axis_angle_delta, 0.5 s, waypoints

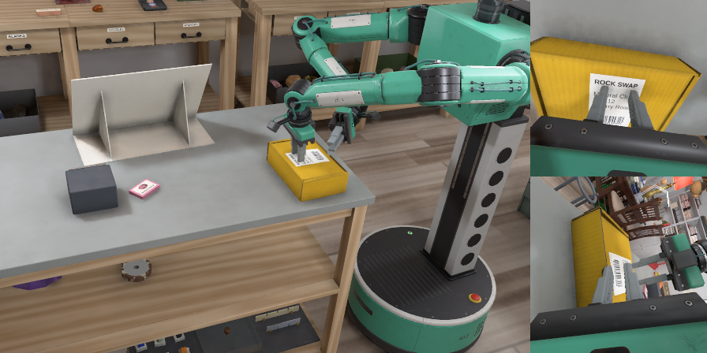R 534 -6 953, 76 60 -25, 31 1 95, 16. L 654 0 946, -14 -10 -99, 1 -99 10, 30. Base. Camera 1397 1248 1823, -38 -74 -56, -91 41 7

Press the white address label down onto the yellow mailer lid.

right position: -0.4 -5.7 2.9
left position: -1.6 0.0 0.9; rotation: -0.77 0.57 -0.28 0.5; gripper: 3.0
base: 0.0 0.0 0.0
